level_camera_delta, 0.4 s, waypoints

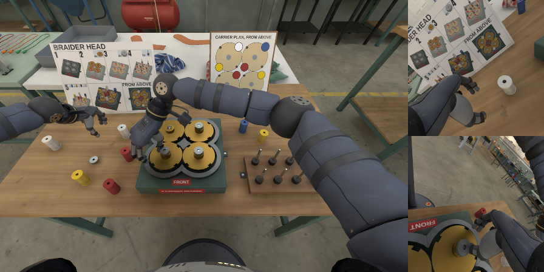R -165 462 294, 1 100 0, -77 1 -64, 35, tips 14 24 124, 24 74 126, 6 74 125, -10 40 66, -22 39 60. L -417 510 444, 1 100 0, 4 0 -100, 50, tips 15 -14 124, 24 -79 126, 6 -79 125, -10 -40 66, -21 -39 59. Base. Head 0 52. Camera 571, 0 78 62, 100 0 0

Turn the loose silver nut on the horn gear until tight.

R528501501500500500512t503488501i501500500m500500500r500500500l500500500 L501500500500500500499t500501500i500499500m500499500r500499500l500500500 B500500500
